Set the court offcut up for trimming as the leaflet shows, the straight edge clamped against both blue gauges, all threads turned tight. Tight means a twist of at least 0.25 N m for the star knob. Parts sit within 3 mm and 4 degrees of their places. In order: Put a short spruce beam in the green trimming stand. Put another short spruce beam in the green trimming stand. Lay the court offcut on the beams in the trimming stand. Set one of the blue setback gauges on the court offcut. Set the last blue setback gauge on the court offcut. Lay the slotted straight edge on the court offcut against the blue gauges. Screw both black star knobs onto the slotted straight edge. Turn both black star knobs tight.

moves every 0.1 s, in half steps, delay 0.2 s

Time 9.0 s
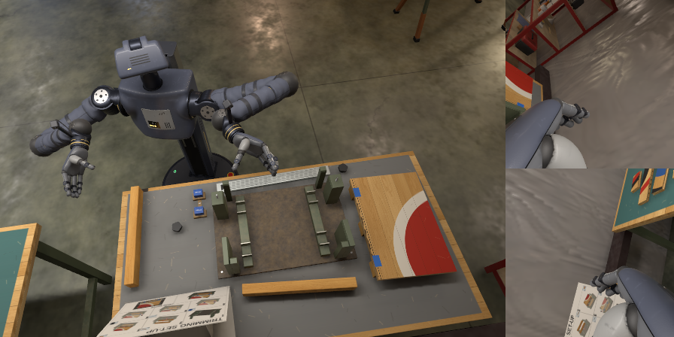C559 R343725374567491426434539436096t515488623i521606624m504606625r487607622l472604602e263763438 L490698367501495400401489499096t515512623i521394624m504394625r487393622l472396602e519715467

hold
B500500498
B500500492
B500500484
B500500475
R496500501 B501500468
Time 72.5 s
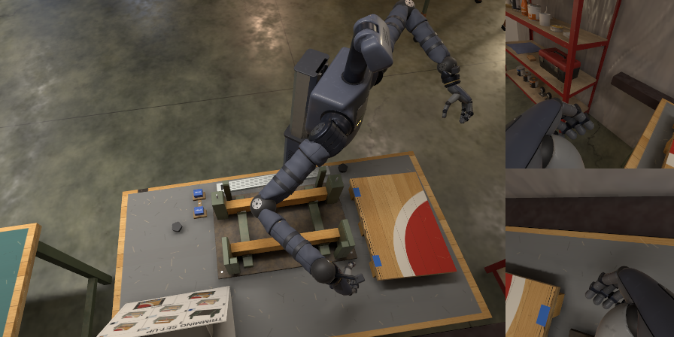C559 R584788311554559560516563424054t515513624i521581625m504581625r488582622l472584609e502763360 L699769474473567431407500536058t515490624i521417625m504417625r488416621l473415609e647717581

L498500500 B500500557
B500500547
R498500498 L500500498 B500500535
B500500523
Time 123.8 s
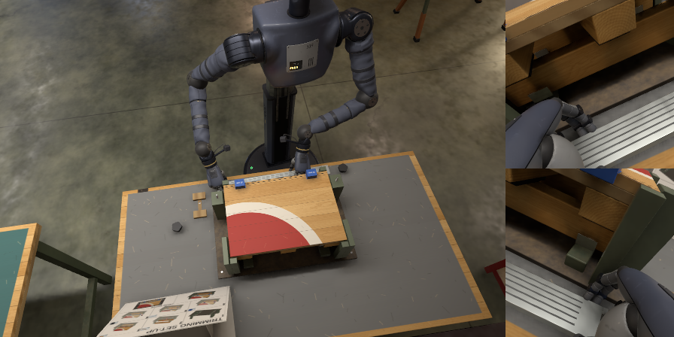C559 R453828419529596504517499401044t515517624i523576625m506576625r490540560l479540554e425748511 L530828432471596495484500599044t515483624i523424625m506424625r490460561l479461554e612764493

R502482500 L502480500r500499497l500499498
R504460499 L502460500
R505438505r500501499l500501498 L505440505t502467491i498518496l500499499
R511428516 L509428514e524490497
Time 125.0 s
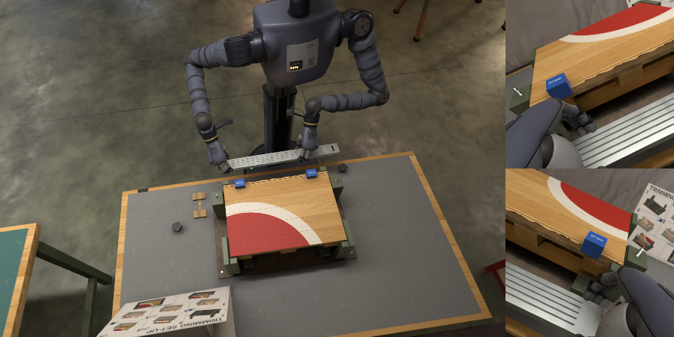C559 R457788428529596504515500401044t515517624i523576625m506576625r490542556l478542551e422735527 L535789440471596495484500599044t515484624i524425625m507425625r490457556l478459551e621759490

R487444456 L487442454e475488448
R488442441 L488440439e474482442
R491450424 L491450424e478476441
R495464413 L495464413e483474446
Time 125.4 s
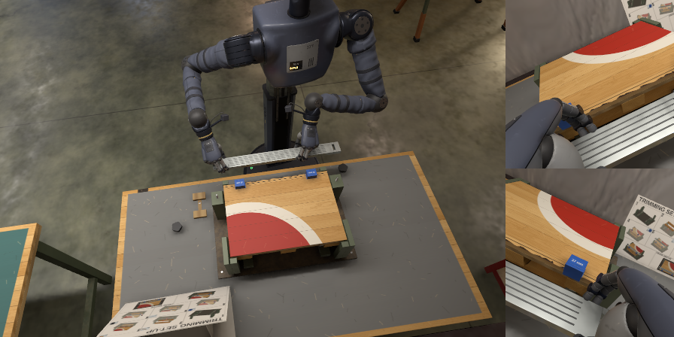C559 R455776418529596504515500401044t515517624i523576625m506576625r490542556l478542551e418737517 L532776429471596496485500599044t515484624i524425625m507425625r490457556l478459551e616756478

R502478408 L501476406e487474454
R506488407 L505486405e490474459
R506498411 L506496411e491476465
R504506420 L506504419498502500500e490480471
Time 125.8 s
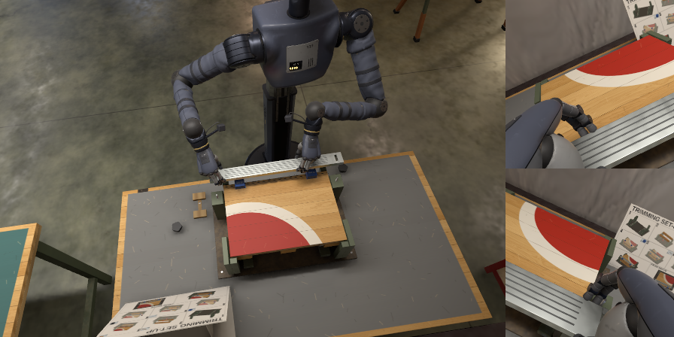C559 R455770398529596505515500401044t515517624i523576625m506576625r490542556l478542551e410737495 L532771409472596496485499599044t515484624i523425625m507425625r490456556l478459551e613751468

R503518446 L503516446e493492485
R503526475500502500500 L501524475e496502499
R503518495 L501516494e499504504
Le500500502
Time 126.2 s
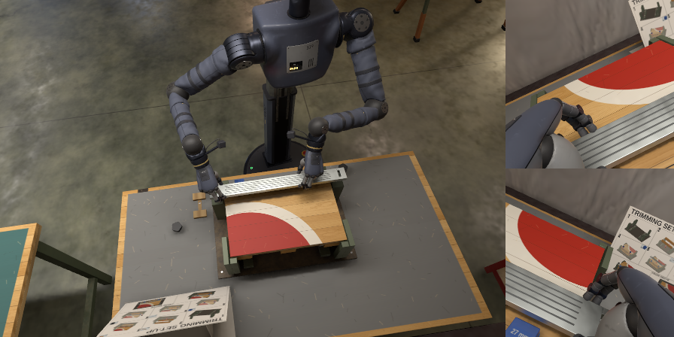C559 R455774385529596505514501401044t515517624i523576625m506576625r490542556l478542551e410737482 L533774396471596496486500599044t515484624i523425625m507425625r490456556l478459551e611748464

R501498504
L500498502
hold
hold
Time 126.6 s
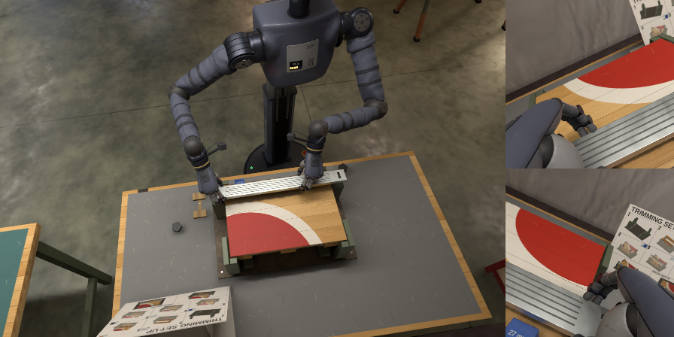C559 R455775385529596504514500401044t514517624i523576625m506576625r490542556l478542551e410737482 L533775396471596496486500599044t515484624i523425625m507425625r490456556l478459551e611749464

hold
hold
L500498502
hold
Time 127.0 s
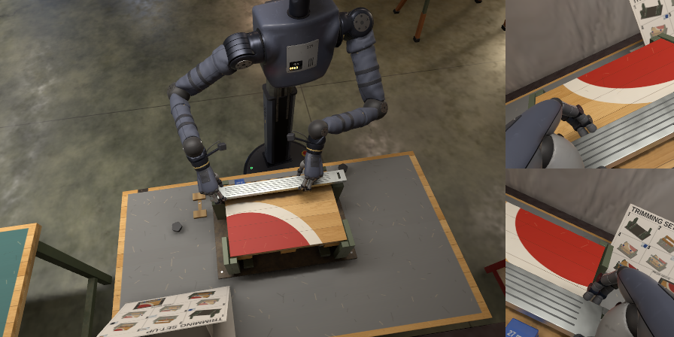C559 R455775385529596504514500401044t514517624i523576625m506576625r490542556l478542551e410737482 L533775396471596496486500599044t515484624i523425625m507425625r490456556l478459551e611749464

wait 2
R501508504 L498504502
R499518504498500498500 L499514504
R499520504 L499518504
R500518502 L500518502
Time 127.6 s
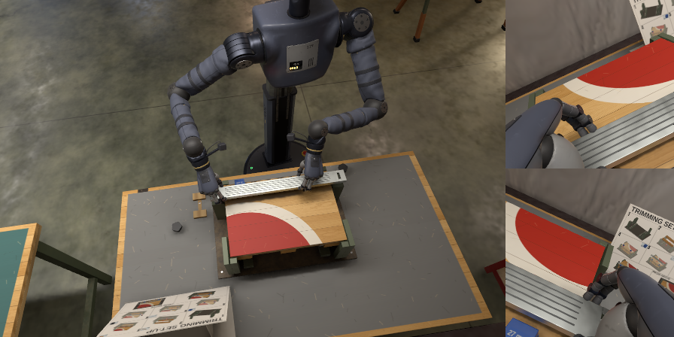C559 R455776386529596504514500401044t514517624i523576625m506576625r490542556l478542551e410738483 L533776396471596496486500599044t515484624i523425625m507425625r490456556l478459551e611749465

R500518500 L500518500
R502518500 L500518500
R500518502 L500516502
R500518502t502527493i500487497m500488497r500501500 L500516502t502476495i499512498m499512497
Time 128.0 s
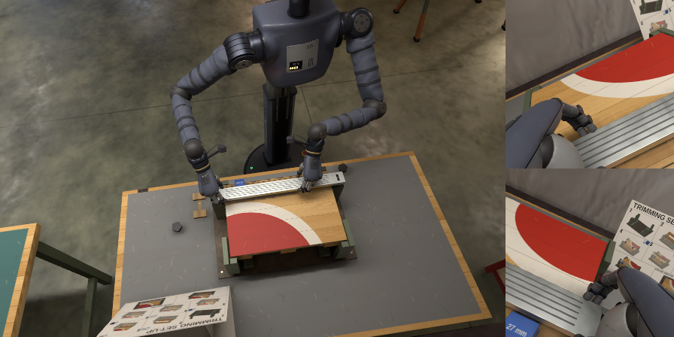C559 R455781386530595503514499401044t514517624i523576625m506576625r490542556l478542551e412740484 L533781397471596496486500599044t515484624i523425625m507425625r490456556l478459551e611751467

Rt501509499i500496500m500496500 Lt500492499i500504499m500504499
Rt500499500i500501500m500501500r500499500 Lt500501500i500499500m500499500
Ri499500500r500499500
L500500500
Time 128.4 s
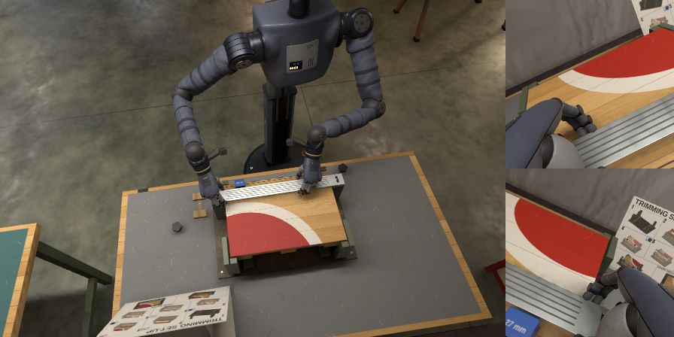C559 R455784386530595503514499401046t515517624i524577625m506577626r490543556l478542551e412740484 L533784397471596496486500599046t515485624i524424625m506424625r490456556l478459551e610751467

Rt501504500i500499500r500499509l501498508 Lt500496500m500501500r500503510l501502508
Rt501510499i500497500m500496500 Lt501490499i500503500m500504499r500503509
Rt501518497i500493499m500493498r500500505l501499505 Lt501483498i500507499m500507498r500502505l501501504
Rt502523495i499489498m500489497r500501498l500501498 Lt501480496i499509498m500510497r500500497l500499498
